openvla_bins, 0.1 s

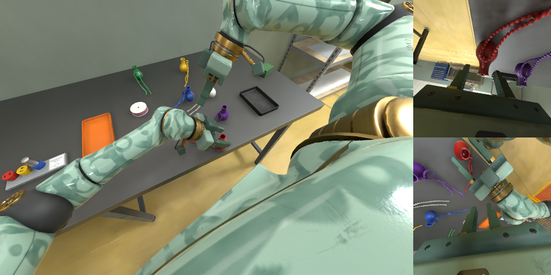R -11 -110 389, -42 65 63, -16 63 -76, 22. L 60 -2 487, 73 16 67, -31 -79 52, 54. Camera 472, 0 -55 -83

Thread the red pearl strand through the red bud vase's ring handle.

129 128 128 128 128 128 93 128 128 128 128 128 128 126
